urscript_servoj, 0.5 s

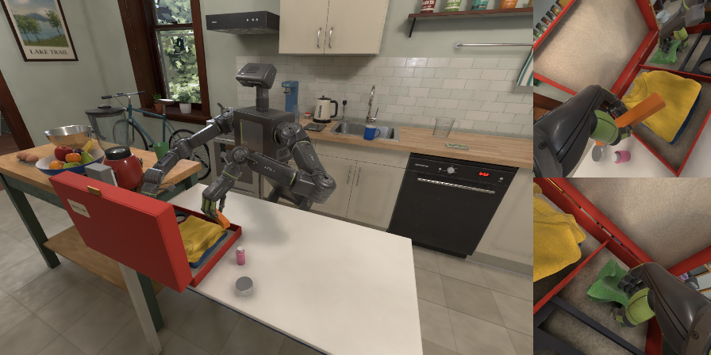R joints 65 18 -72 64 50 -52 24, 647 -46 830, 4 3 -100, 91 41 5, 38, tips 15 20 125, 21 73 125, 4 73 125, -13 72 122, -28 74 109. L joints 58 56 -48 121 55 -83 44, 477 221 972, 1 -1 -100, -99 17 -1, 21, tips 16 -28 125, 21 -64 126, 5 -65 126, -12 -64 121, -27 -61 109. Torso joints 400. Base. Camera 857 850 1469, -64 -62 -45, -70 71 1
servoj([1.1426, 0.3056, -1.2502, 1.1251, 0.8659, -0.8999, 0.4266]) # right
rq_move(153) # right
set_thumb([0.015, 0.020, 0.125]) # right
set_index([0.021, 0.073, 0.125]) # right
set_middle([0.004, 0.073, 0.125]) # right
set_ring([-0.013, 0.072, 0.122]) # right
set_little([-0.028, 0.074, 0.109]) # right
servoj([1.0058, 0.9821, -0.8463, 2.1185, 0.9579, -1.4541, 0.7689]) # left
rq_move(199) # left
set_thumb([0.016, -0.028, 0.125]) # left
set_index([0.021, -0.064, 0.126]) # left
set_middle([0.005, -0.065, 0.126]) # left
set_ring([-0.012, -0.064, 0.121]) # left
set_little([-0.027, -0.061, 0.109]) # left
set_torso([0.400])
set_base([0.000, 0.000, 0.0000])

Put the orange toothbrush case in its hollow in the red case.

servoj([1.1694, 0.2830, -1.2513, 1.0847, 0.9274, -0.9754, 0.3838]) # right
rq_move(159) # right
set_thumb([0.015, 0.021, 0.124]) # right
set_index([0.021, 0.072, 0.125]) # right
set_middle([0.004, 0.072, 0.125]) # right
set_ring([-0.013, 0.073, 0.121]) # right
set_little([-0.027, 0.075, 0.109]) # right
rq_move(239) # left
set_thumb([0.017, -0.045, 0.120]) # left
set_index([0.020, -0.053, 0.122]) # left
set_middle([0.004, -0.062, 0.124]) # left
set_ring([-0.012, -0.063, 0.121]) # left
